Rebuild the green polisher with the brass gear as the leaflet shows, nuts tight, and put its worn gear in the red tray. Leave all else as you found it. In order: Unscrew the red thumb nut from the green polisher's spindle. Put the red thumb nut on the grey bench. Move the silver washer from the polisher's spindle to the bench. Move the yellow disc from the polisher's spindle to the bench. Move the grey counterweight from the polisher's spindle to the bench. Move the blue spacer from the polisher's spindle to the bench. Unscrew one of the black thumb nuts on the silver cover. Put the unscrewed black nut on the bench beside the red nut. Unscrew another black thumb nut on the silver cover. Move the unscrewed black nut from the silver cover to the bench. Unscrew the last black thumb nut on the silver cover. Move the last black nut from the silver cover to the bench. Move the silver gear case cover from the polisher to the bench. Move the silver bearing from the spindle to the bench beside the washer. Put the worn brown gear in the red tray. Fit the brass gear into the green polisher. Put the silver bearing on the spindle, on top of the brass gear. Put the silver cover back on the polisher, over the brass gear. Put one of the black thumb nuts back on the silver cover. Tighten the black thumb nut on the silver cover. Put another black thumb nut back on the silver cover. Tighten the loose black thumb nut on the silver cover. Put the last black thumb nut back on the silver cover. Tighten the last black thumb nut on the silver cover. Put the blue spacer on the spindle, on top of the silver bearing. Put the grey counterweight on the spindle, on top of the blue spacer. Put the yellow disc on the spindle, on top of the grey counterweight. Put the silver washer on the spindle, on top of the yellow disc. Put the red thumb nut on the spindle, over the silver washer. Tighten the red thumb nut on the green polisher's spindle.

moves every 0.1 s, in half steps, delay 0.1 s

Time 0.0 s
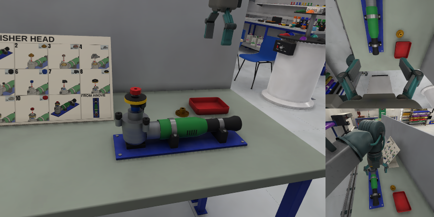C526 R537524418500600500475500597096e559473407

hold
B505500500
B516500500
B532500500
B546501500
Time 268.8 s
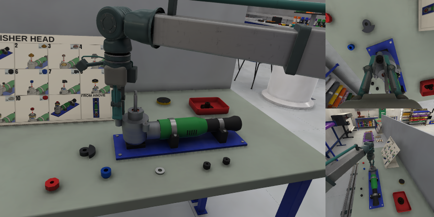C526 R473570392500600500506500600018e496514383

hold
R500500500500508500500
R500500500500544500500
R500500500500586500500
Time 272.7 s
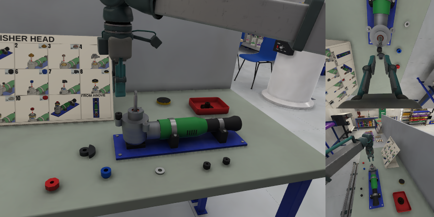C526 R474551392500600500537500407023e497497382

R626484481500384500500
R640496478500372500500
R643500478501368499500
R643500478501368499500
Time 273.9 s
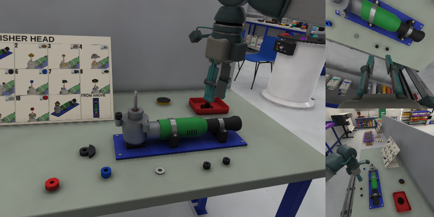C526 R536551382499600500572500570030e558497371

R562622490500440500500
R540632492500462500500
R521630496500480500500
R510622499500490500500
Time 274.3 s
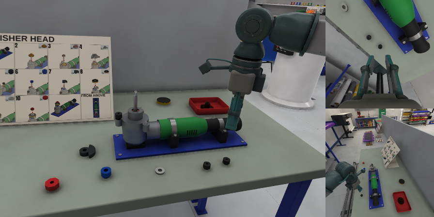C526 R548568380500600500540500592030e570513369

R503598500
R500572500
R500542500
hold
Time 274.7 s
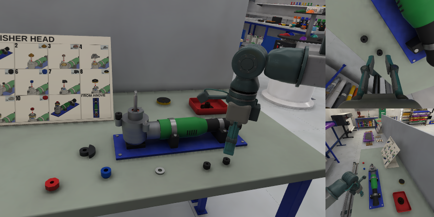C526 R549587380500600500536500593030e571529368

hold
hold
hold
R500514500
R500528500
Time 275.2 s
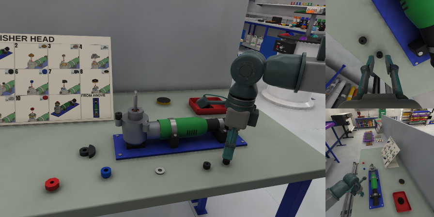C526 R549588380500600500536500593030e571529368

R500538500
R500538500
R501528499
hold
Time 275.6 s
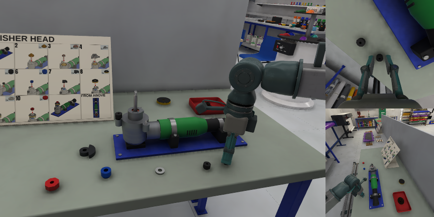C526 R549594380500600500536500593030e571534368

hold
hold
hold
R500500500500500500486
hold
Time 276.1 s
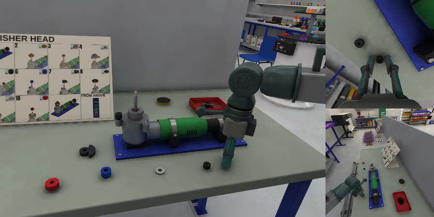C526 R549595380500600500536500593030e571535368

hold
hold
hold
hold
R500488500500500500496
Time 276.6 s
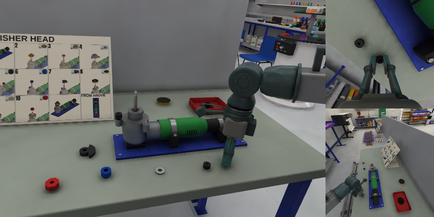C526 R549595380500600500536500593018e571535368

R500464500
R497432500
R496398501500498500500
R486378505500492500500
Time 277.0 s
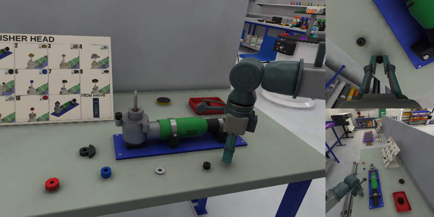C526 R549589380500600500536500593018e571528368

R473368512500482500500
R449376522500466500500
R424392531500450500500
R403414541500436500500
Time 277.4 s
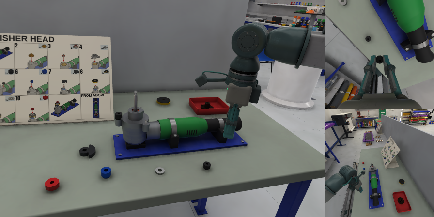C526 R544568382499600500525500597018e565511371

R385440548500424500500
R373464553500418500500
R367482556500414500500
R367492556500412500500
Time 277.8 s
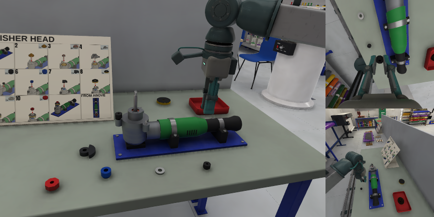C526 R529559388500600500490500600018e551505377

R367498556500410500500
R367498556501410501500
R366500554501412501500
R375506552501418501500
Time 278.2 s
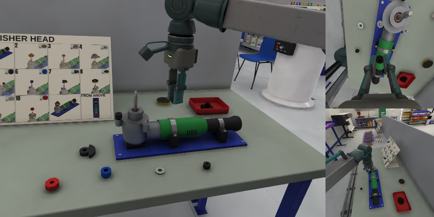C526 R508558397500600499445501583018e530503386

R390518545501428501500
R419530534500446500500
R452538522500466500500
R477540511
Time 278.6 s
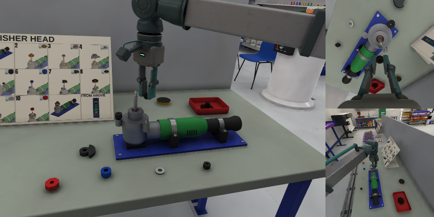C526 R489560405500600500416500554018e512505394

R493534504
R500524500
hold
R500506500
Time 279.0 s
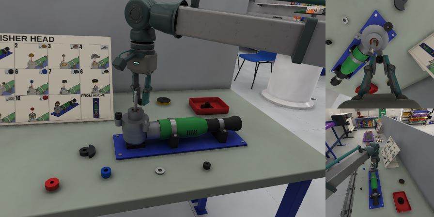C526 R487566406500600500412500548018e509510395

hold
hold
hold
R500506500
R500514500
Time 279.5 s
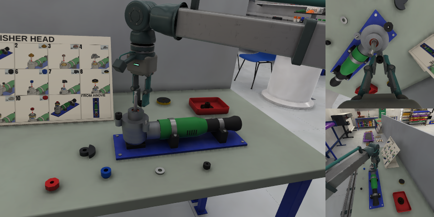C526 R487567406500600500412500548018e509511395

R500520500
R500520500
R500514500
hold
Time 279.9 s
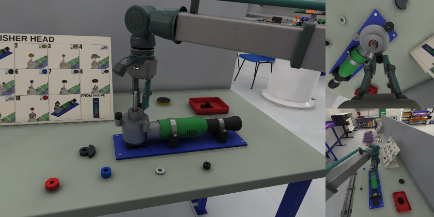C526 R487570406500600500412500548018e509513395

R500504500
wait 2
R500504500500550500500
R500504500500600500500
R500504500500642500500
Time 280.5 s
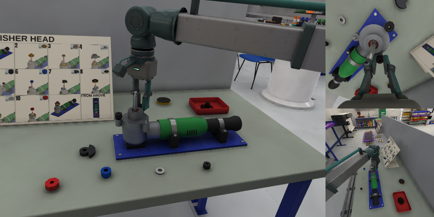C526 R487570406500600500414500552018e509514395

R500504500500658500500
R500504500500662500500
R500504500500664500500
R500504500500664500500
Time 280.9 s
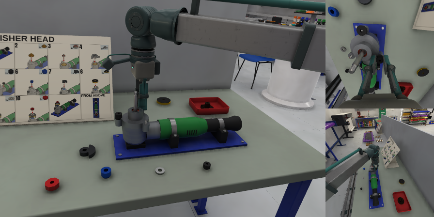C526 R487570406500600500477500597018e509514395

R499504501500666500500
R499504501500666500500
R499504501500666500500
R499504501500666500500
